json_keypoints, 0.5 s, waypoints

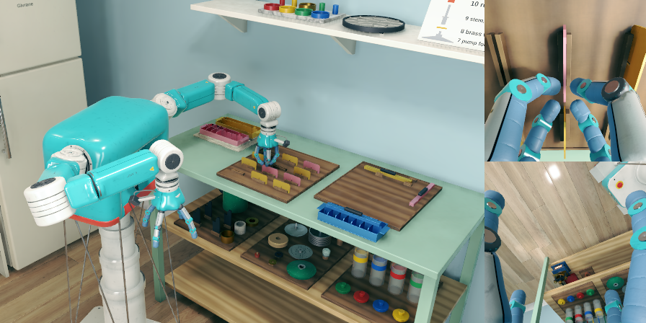R 391 -315 206, 0 0 -100, 0 100 0, 126, tips 0 -73 123, 72 0 123, 0 72 123, -72 0 123. L 413 444 62, -1 -1 -100, 46 -89 0, 18, tips 0 16 123, 15 0 123, 0 -16 123, -16 0 123. Base. Camera 989 -1382 1006, -31 84 -44, 93 36 2
{"right": {"points": [391.1, -314.7, 325.7, 391.2, -387.6, 205.7, 391.0, -241.5, 205.8], "thumb": [0.0, -72.6, 123.2], "index": [72.4, 0.0, 123.3], "middle": [0.0, 72.4, 123.3], "ring": [-72.4, 0.0, 123.3]}, "left": {"points": [414.0, 445.2, 181.6, 421.8, 427.3, 61.7, 404.2, 461.5, 61.6], "thumb": [0.0, 15.6, 122.8], "index": [15.3, 0.0, 123.3], "middle": [0.0, -16.2, 123.2], "ring": [-16.1, 0.0, 123.3]}, "base": [0.0, 0.0, 0.000]}

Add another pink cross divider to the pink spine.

{"right": {"points": [390.8, -314.6, 325.9, 390.9, -387.6, 205.8, 390.6, -241.5, 206.0], "middle": [0.0, 72.3, 123.3], "ring": [-72.3, 0.0, 123.3]}, "left": {"points": [411.7, 446.8, 169.1, 417.8, 432.8, 49.2, 404.2, 459.2, 49.0], "thumb": [0.0, 11.6, 122.8], "index": [10.3, 0.0, 123.3], "middle": [0.0, -11.2, 123.2], "ring": [-11.1, 0.0, 123.3]}, "base": [-0.1, 0.0, 0.000]}
